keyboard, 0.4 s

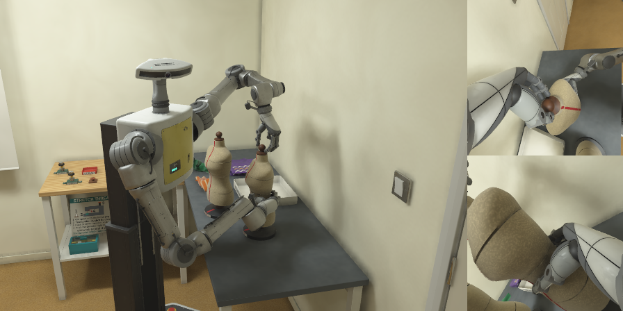R 131 787 1659, -28 7 96, 96 0 28, 88, tips 10 -4 134, 25 100 135, 6 100 135, -11 104 132. L 129 560 1670, -30 93 20, -77 -36 53, 35, tips 14 -25 134, 26 -76 135, 7 -76 135, -11 -44 70. Base. Camera 985, 0 34 94, 100 0 0

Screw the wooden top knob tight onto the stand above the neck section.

R> x15 L> d1 w3 q46 x1
